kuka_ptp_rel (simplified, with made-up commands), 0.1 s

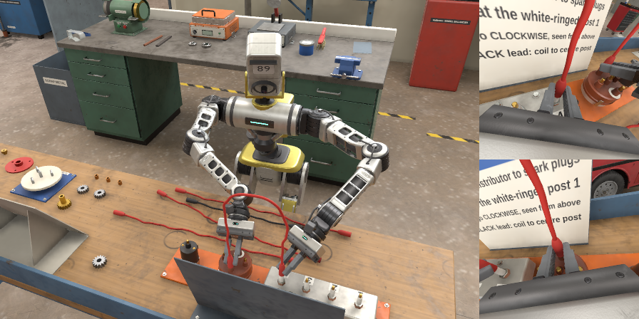R joints 94 -7 -107 53 -136 51 80, 680 88 125, 86 12 -49, 13 -99 0, 17. L joints 96 52 -108 79 -64 19 -21, 658 243 120, 74 -47 -49, -53 -85 0, 17. Torso joints 345. Base. Camera 1431 410 1070, -76 -29 -58, -33 94 -3

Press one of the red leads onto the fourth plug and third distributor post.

R: PTP_REL {A1 -0.04, A2 -0.05, A3 -0.01, A4 -0.10, A5 0.00, A6 -0.04, A7 -0.03}
R: GRIP(0.0)
L: PTP_REL {A1 -0.07, A2 -0.01, A3 0.05, A4 -0.05, A5 0.05, A6 0.00, A7 -0.09}
L: GRIP(0.0)
